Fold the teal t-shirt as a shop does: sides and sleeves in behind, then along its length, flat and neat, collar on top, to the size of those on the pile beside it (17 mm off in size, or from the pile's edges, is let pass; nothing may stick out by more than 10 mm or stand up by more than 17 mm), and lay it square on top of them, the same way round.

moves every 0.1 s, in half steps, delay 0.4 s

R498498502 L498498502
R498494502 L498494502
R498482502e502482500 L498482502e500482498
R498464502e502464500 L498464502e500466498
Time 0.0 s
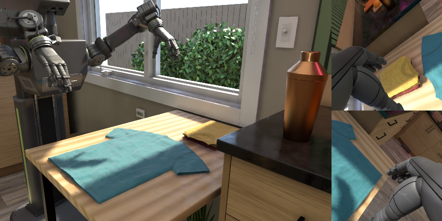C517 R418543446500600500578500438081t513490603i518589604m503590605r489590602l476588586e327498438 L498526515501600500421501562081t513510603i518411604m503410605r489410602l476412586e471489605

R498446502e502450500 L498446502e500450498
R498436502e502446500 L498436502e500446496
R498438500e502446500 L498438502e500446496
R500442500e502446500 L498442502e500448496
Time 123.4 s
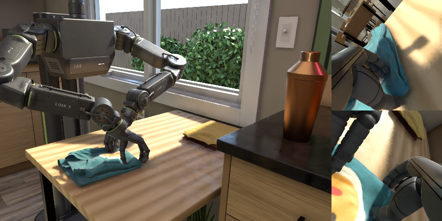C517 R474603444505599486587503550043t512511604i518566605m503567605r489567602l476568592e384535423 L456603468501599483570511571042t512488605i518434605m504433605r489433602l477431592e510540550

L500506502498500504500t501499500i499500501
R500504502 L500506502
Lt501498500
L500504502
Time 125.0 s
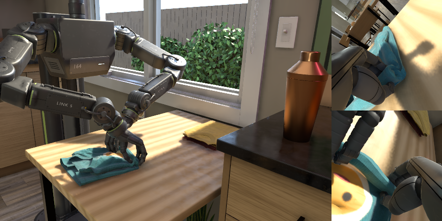C517 R473604443500598483586509549004t513538599i517552603m503555603r489558602l477559592e385535423 L455603467496598480569517570007t513464600i518445605m503444604r489445603l477445592e510540551

R492504494t503521488i499482494m500490498l500497500 L494504500t504476487i500521492m501509497r501504499l500502500
R492504494t503522487i499481493m500490497r500497499 L492504498t504474485i500522491m501510496r501505499l500502500
R492504496l500498500 Lt504473485l500502500
R492504496t503524486i500480492m500490496r500497499l500498500 L492504500m500510496r500505499l501502500
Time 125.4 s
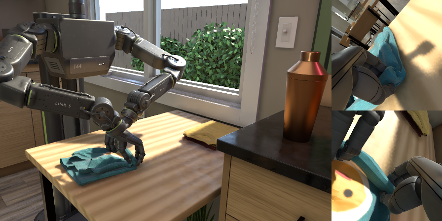C517 R472604442500598483586509550003t514538600i518553604m504554604r489552603l477553592e384534423 L454603466496598479569517570006t513466601i517447605m503447604r489448603l477449592e510541550

R492504494t504524486m500490496 L494504498i502523490m500510496
Rr500497500 L494504498t506473484l501502499
R494504496i503479492m501489496l500499500 Lt506472484r501505499
Lm501511496
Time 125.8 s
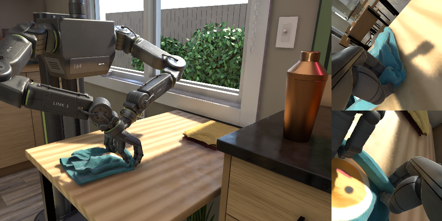C517 R471604442500598483586509550002t513538600i515552604m504552605r489550602l477550592e383534423 L454603466496598480569517570005t512466601i513448605m504448604r489450603l476450592e510541550

R496504498 L496504502i498523490
Rt504525485r501498499 Lr501509496l500502500
Ri503479491m500489495l500499500 Li498524490
Lt504471483m499511495
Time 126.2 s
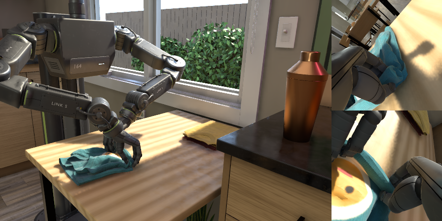C517 R470604441500599483586508550002t513538600i514553605m504552605r489548603l477549592e382534423 L453603465496598480569517570005t514466602i518448606m503448605r489450604l477452592e509541549

Ri502478491
Rr500498500 Li499524489m500511495l500501500
Lt505470483i500525489
Rm501488495 Ll500501500
hold
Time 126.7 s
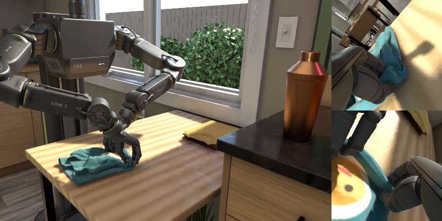C517 R470604441500598483586508550002t515538601i518553605m503552605r490548603l476547592e382534423 L453603465496598480569517570005t513466602i517448606m503449605r489452603l477453592e509541549

Rr500498499 Lt504470482
Lm500512495
R498504500
R498502500t502526484 L498502502l500501500
R496498498 L498500502t505469482
R496496498l500499500 L498496500
R496492498 L496492500
R498486500500500498500i499477490r500498499 L496488500502500498500l501501500
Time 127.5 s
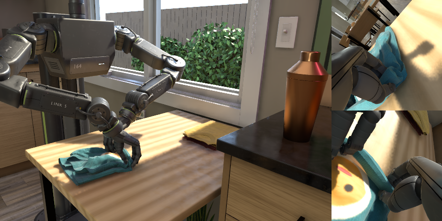C517 R470604441500598483586509550002t516538601i518553605m505552605r489547603l476547592e382534423 L453603465496598480569517570005t513466602i516448606m502450605r489452603l477454592e509541549

R498482500 L496484500i500526488
R496478500 L496478500
R496476500500500498500 L494476500500500498500
R496474500502500498500 L494474500502500498500t504471484i499524489m502511495
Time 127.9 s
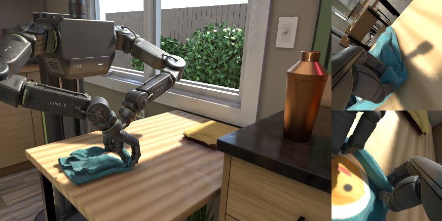C517 R470603440500599483586509550002t516538601i518553605m505552605r489547603l476547592e381533422 L453602465496598480569517570005t513466602i516448606m502450605r489453603l476455592e509541549

R496470498 L494470500502500498500t502478490i499520492m502509496r501505498
R494468498502500498500 L494466500502500498500t501486495i499515495m501506498r501504499
R494464498 L494464498
R494462498502500498500 L492464498502500498500l500501500
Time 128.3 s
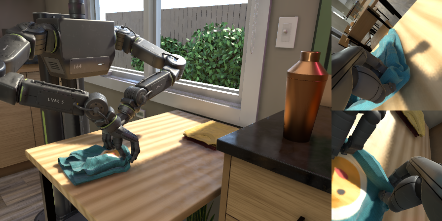C517 R469599440501599483586507550001t515538601i515553605m504551605r489546602l476546592e380532422 L452599465498598481569515570005t513466602i517448606m502450605r489453603l477455592e510540548

R494460496502500498500 L492460498502500496500i501515495m501506497
R492458496502500496500 L492458496
R492454496 L492456496502500496500
R490452496502502496500 L490454496
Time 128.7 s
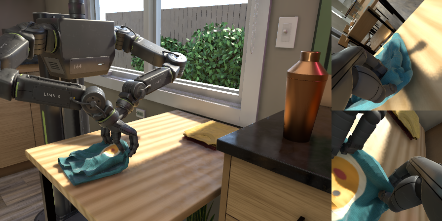C517 R468594439503599484586506550001t515538601i515553605m504551605r489546602l476546592e378530421 L451593464499598482569514571006t513469604i516449606m503450606r489453603l477455592e510537547

R490450496 L488450496502500498500
R488450494502500498500 L488448494502500498500
R490448494502500498500 L488448494502500496500
R490446494502500498500 L488448494
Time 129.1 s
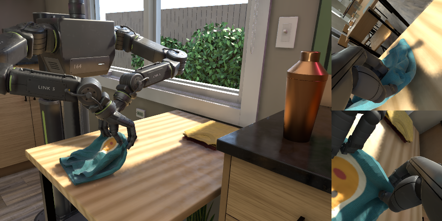C517 R467587438504599485587504550001t515538601i515553605m504551605r489546602l476546592e375527421 L450586463501599484570511571007t514469604i518450606m503451606r489453603l477456592e511533545

R488446494502500498500 L488446494502500496500
R488444494502500496500 L488446494
R486446492 L486446494502500498500e496458478
R488446492502500498500e484476498 L486448494502500498500e494462480
